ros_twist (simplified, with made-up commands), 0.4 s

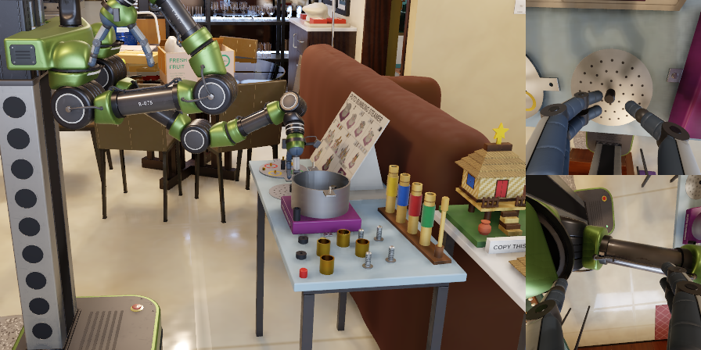R 208 -271 1241, 0 0 -100, 100 0 0, 126, tips 0 -75 146, 12 74 147, -12 74 147. L 702 -8 818, 0 6 -100, 0 -100 -6, 31, tips 0 25 145, 12 -23 147, -12 -23 147. Base. Camera 417 -1854 1501, 9 94 -34, 100 -9 1

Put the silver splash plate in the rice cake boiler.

right_twist: {linear: {x: 0.000, y: 0.001, z: 0.000}, angular: {x: 0.00, y: 0.00, z: 0.00}}
right_gripper: {position: 0.126}
right_thumb: {thumb_x: 0.000, thumb_y: 0.000, thumb_z: 0.000}
right_index: {index_x: 0.000, index_y: 0.000, index_z: 0.000}
right_middle: {middle_x: 0.000, middle_y: 0.000, middle_z: 0.000}
left_twist: {linear: {x: -0.001, y: 0.003, z: -0.064}, angular: {x: 0.00, y: 0.00, z: 0.00}}
left_gripper: {position: 0.017}
left_thumb: {thumb_x: 0.000, thumb_y: -0.015, thumb_z: 0.000}
left_index: {index_x: 0.000, index_y: 0.018, index_z: 0.000}
left_middle: {middle_x: 0.000, middle_y: 0.018, middle_z: 0.000}
cmd_vel: {linear: {x: 0.000, y: 0.000}, angular: {z: 0.000}}
